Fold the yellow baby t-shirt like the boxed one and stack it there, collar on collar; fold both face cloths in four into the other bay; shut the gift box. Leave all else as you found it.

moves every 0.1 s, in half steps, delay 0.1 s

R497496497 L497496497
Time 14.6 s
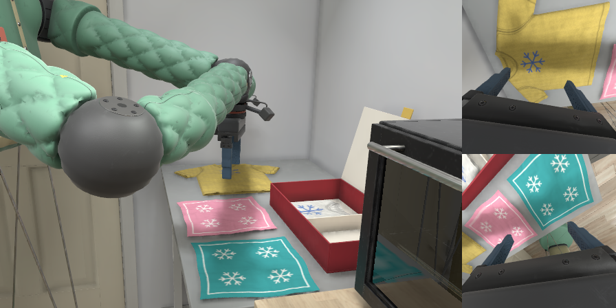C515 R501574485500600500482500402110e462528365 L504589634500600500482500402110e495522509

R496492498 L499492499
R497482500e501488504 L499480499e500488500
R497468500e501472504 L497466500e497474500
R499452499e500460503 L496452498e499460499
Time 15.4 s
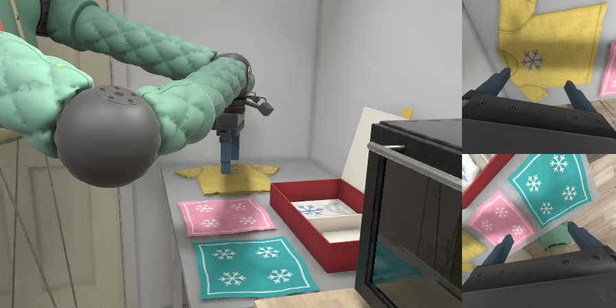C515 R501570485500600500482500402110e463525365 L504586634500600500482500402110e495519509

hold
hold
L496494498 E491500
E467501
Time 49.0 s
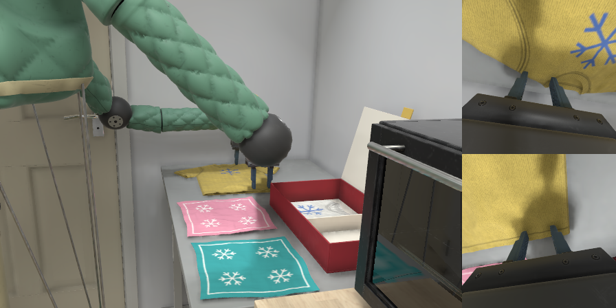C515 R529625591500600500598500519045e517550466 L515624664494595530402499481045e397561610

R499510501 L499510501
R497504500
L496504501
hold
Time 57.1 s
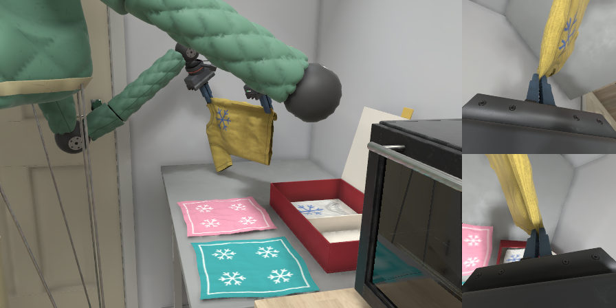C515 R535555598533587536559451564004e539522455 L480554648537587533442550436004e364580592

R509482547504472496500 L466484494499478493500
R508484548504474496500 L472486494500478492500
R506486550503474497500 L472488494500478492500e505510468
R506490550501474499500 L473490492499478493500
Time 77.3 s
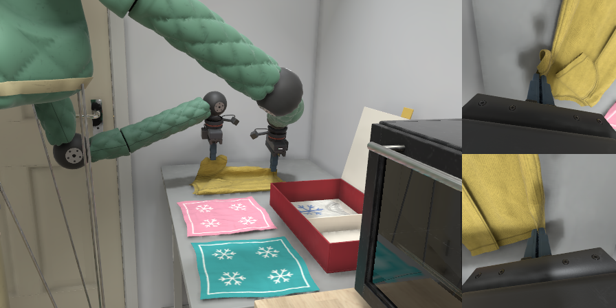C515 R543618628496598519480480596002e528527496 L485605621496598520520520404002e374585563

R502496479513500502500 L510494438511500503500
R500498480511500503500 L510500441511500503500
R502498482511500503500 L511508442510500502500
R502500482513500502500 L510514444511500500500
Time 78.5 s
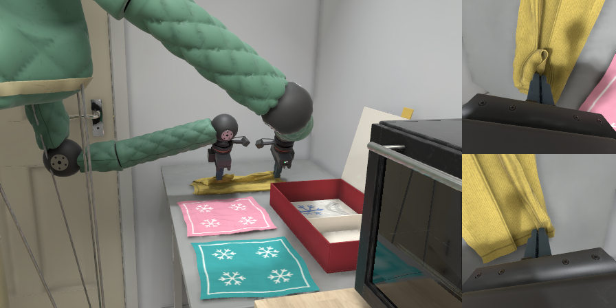C515 R545622618491590542482457588002e529534476 L491617592491590542518543412002e372586550

R497504500506500500500 L499522496506500500500
R497504500506500500500 L497518497506500500500
L496510499
L497502500
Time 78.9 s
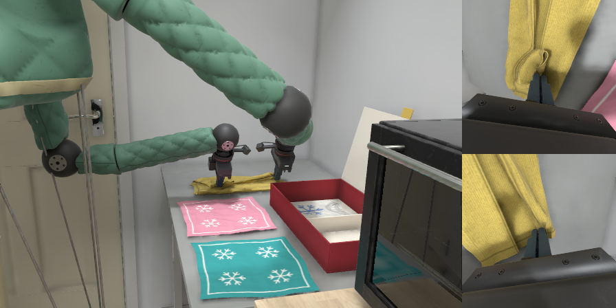C515 R545623618490588546482453587002e528536474 L492622591491588546518547413002e371586550

hold
hold
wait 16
R499496499
R499496496
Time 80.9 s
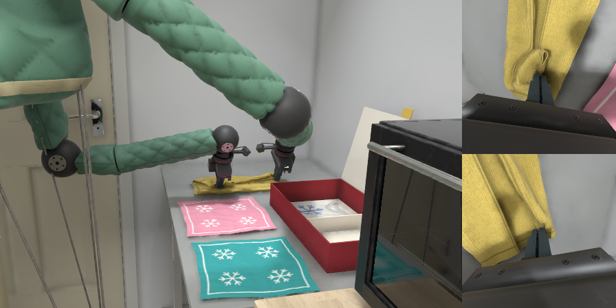C515 R545623618490588546482453586002e528536474 L492622591491588546518547413002e371586550

R499496490 L497496497
R497496489 L499496496
R499494490 L499498496
hold
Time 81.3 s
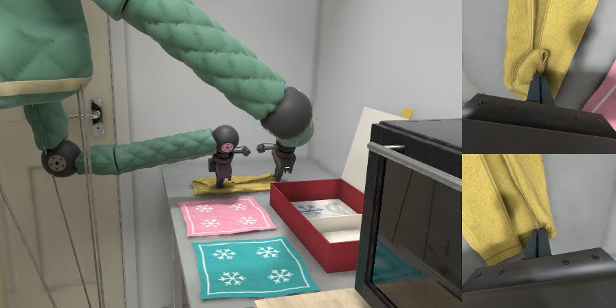C515 R545623616491588546482453586002e529535472 L492622590491588546518547413002e371586550

hold
R497498500
hold
hold
R497494500500500500515 L499494499500500500515
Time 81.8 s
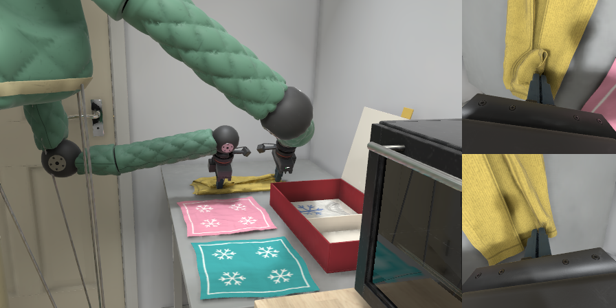C515 R546623616490588546482453586002e529535472 L492622590491588546518547413002e371586550

R497492500
R497492497 L499492499
R499492496 L497492497
R499492493 L497492491
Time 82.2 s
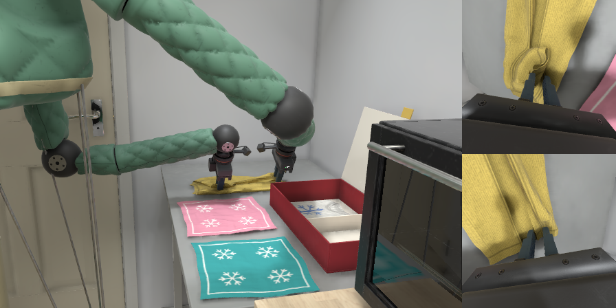C515 R546622615490588546482453587017e529535471 L492621590491588546518547413017e372586549

R500492489 L499494487
R500494483 L502494482
R500494480 L502494479
R502492479 L500492480
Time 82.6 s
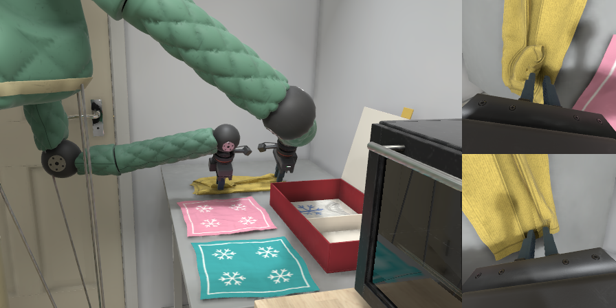C515 R546622612490588546482453587017e530535468 L493620586491588546518547413017e372586547

R502490482 L500490486e515496513
R500482486 L503482492e517496520
R499472490 L503474497
R500460492 L501464496500500500500
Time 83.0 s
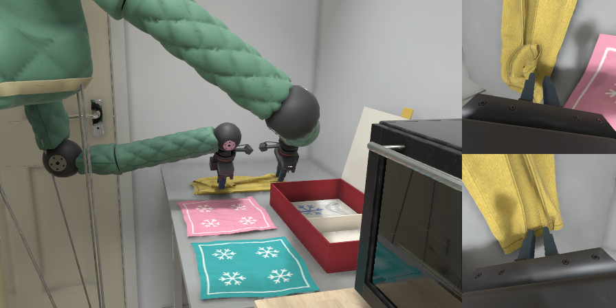C515 R547619609491588546482453586017e531533464 L494617584491588546518547413017e373586549

R499456493 L500460497
R499468493 L499470499
L497488500
hold
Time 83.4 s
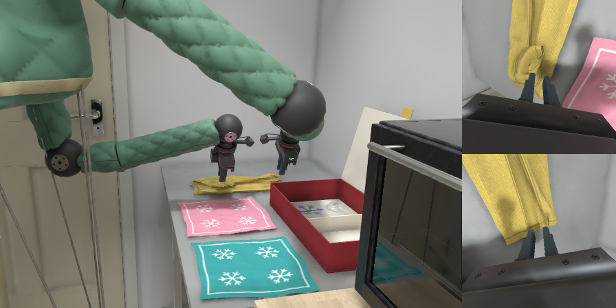C515 R547613608490588546482453586017e533531462 L494612583491588546518547413017e374585549

hold
hold
R497494497499506501515 L500494508497504500515
R499492493497510503500 L502492517493510501500
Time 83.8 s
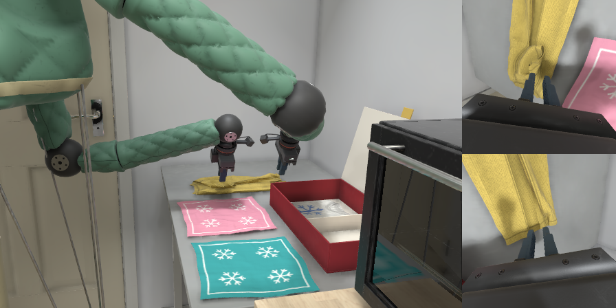C515 R547613607491589546485454587032e533531462 L494611585491589545516546412017e374585550

R499492490496514504500 L504490524490516501500
R497492489494518506500 L506488530489520503500
R497490489494522508500e501496504 L508488534486522503500
R499488487493524510500 L511488537483524502500
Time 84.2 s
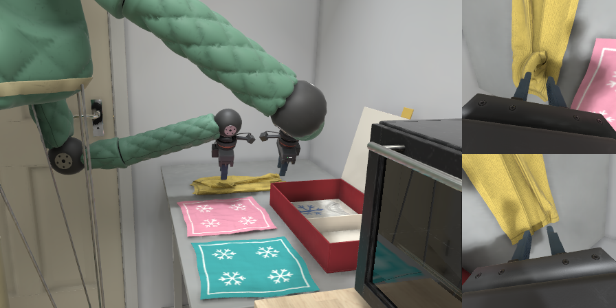C515 R547612605492590544497456590032e533531460 L496610590495592539504539408032e375585556

R500488483491524508500 L511488540483528502500
R499490482491526508500 L513486540483528502500
R499488484491528511500 L512488541480528502500
R499488484491530511500 L513486543479532504500
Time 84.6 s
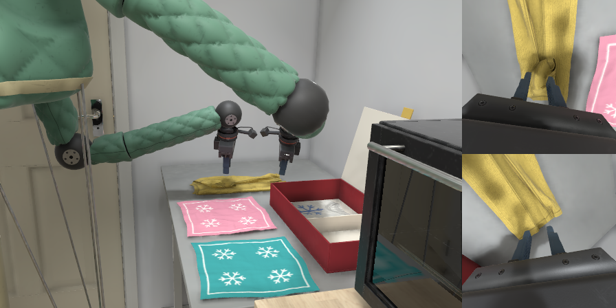C515 R548609602494592539521463591032e534530458 L499608600500597524480524405032e377583565

R499490484490530510500 L513488543479532504500
R499492484490528510500 L516488540480530502500
R499490487491528511500 L515492538480530502500
R500490489491528511500 L515490536482530504500
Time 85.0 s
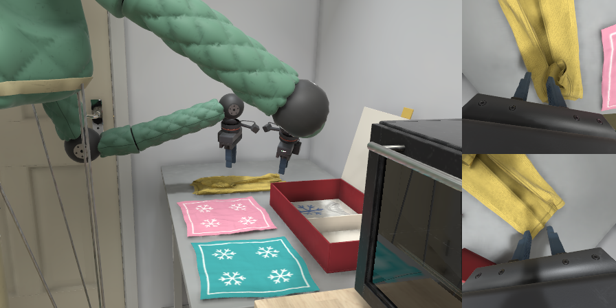C515 R548609599494594534540471587032e533531457 L503606607501599511461511409032e381580575

R499492490493526510500 L514492531482530504500
R499494493491526508500 L514494526483528502500
R497496494493526507500 L515498522487526498500
R497496494494526506500 L519498520489526494500
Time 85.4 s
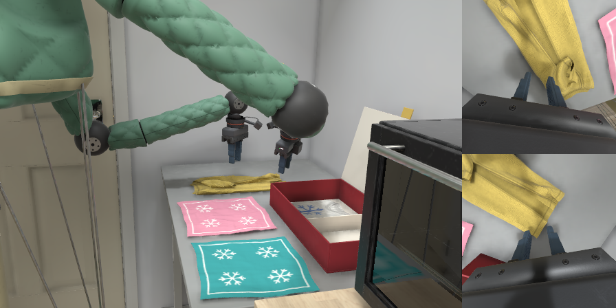C515 R549608597494595530558479578032e533531458 L507606613500600499442499418032e386577583

R497500494494526506500 L527498519490526493500
R499500496494526506500 L532500516490528493500
R499500496493528507500 L538502513489530491500
R499500496494530506500 L542504512489528491500
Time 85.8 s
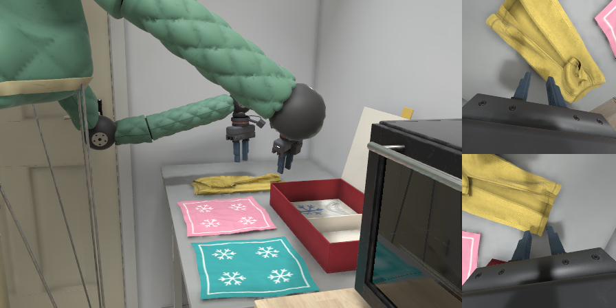C515 R549608596495596527574485566032e532533458 L514606617504599491426497432032e390573590

R497502497493528504500 L545504512489528491500
R496502496493528504500 L549504511489530491500
R497500497494528506500 L551504509490528493500
R499502496494528506500 L548506507490526493500
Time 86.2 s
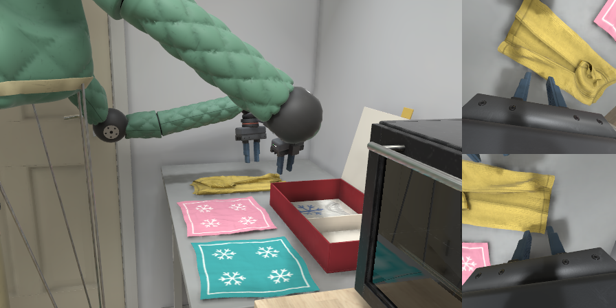C515 R549610595497597523587491549032e530535459 L525608619507598482414496450032e399567595

R499502499494526506500 L547506508490526493500
R497502497494524506500 L544504508492526491500
R497502497496522504500e498504521 L544502505493522493500
R497502497496520504500 L540504504493520496500
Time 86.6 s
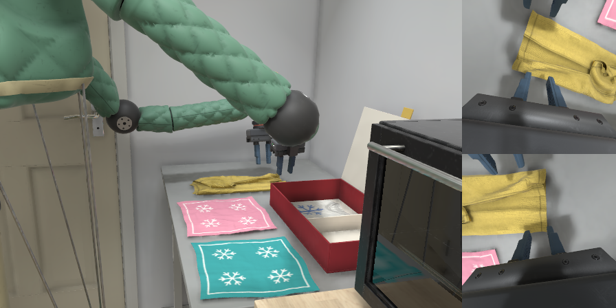C515 R549611595497598520594497533032e529536460 L535610621507596474406498467032e409560598

R497500497496518504500 L537502504493518496500
R497500497496514501500 L531502503494514494500
R497500500496510501500 L523500500496510496500
R496498501499508501500 L513500499497508497500
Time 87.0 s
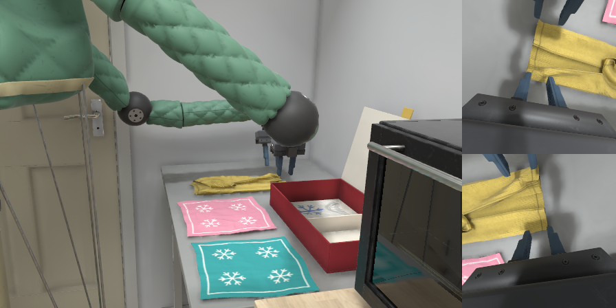C515 R549612595497599517597500522032e529537462 L542611621506595469403499478032e417554599

L506498500
hold
hold
hold
hold
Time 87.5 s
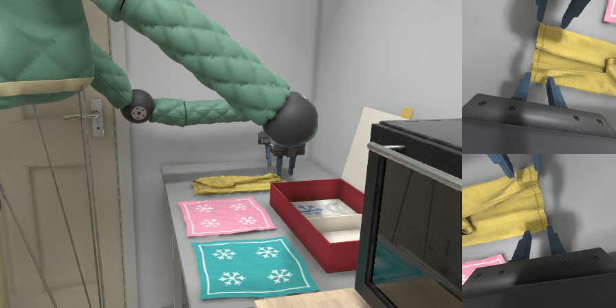C515 R549612595497598517598500520032e529537462 L544612621507595468402500479032e418553600

hold
L496496501
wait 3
L496496501
R494496506 L491496505 B500500498
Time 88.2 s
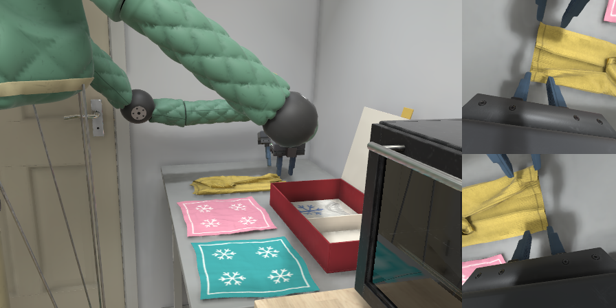C515 R549612595497598517598500520032e529537462 L543612622507595468402500479032e418553600

R491496511500498500500 L488496511 B500500496
R486496517 L484496515500498500500 B500500494
R484498521500496500500 L481496521500496500500 B500500492
R481498527500496500500 L477496525500494500500 B500500490
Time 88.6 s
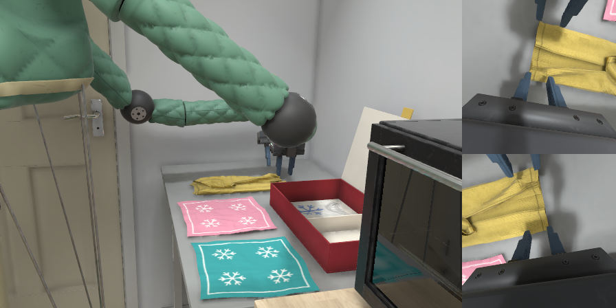C515 R549612595496598517598500521032e528537462 L543612622506595468402500480032e418554600

R479496530500496500500 L473496530 B501499488
R473496535500494500500 L468498536501494499500 B501499485
R472496540499492499500 L465498539500494500500 B500499484
R470496543499492499500 L464498541500494500500 B500500483
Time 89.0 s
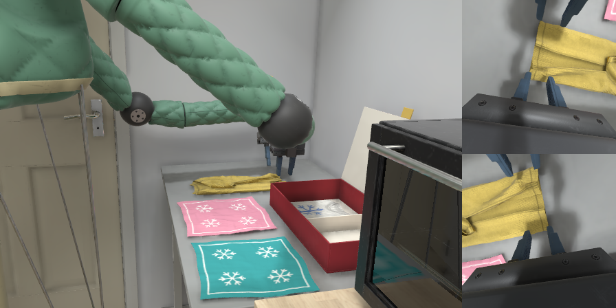C515 R549612595496599517598500521032e526538462 L543612622506595468402500480032e417556602

R466496548500492500500 L459496547500492500500e488498516 B500500481
R464498551500492500500 L456496549499490499500 B501499479
R463496555500492500500 L455496551500492500500 B501499479
R462496557500492500500 L453498555500492500500 B500499478
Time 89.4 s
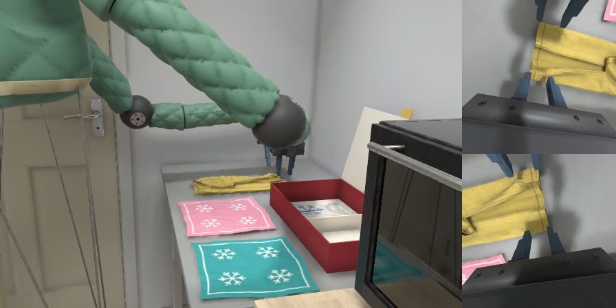C515 R549612595496599516598500521032e522539464 L543612622507595468402500480032e417559603

R460498558501492498500 L451496556500490500500 B500499477
R458496559501490498500 L450496557500490500500 B501499476
R458496561500490500500 L449496557500490500500 B501500475
R459496562500490500500e488494573 L449498559500490500500 B500499475
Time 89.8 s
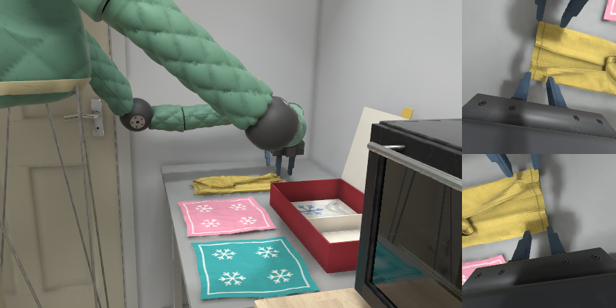C515 R549612595496599517598500521032e518540464 L543611622507595468402500479032e416561605

R457496560500490500500 L448498559500490500500 B500499476
R458496558500490500500 L449498557500490500500 B501499476
R460496557500490500500 L452496555500492500500 B501499476
R463496555501492498500 L454498554500492500500e481502519 B500499477
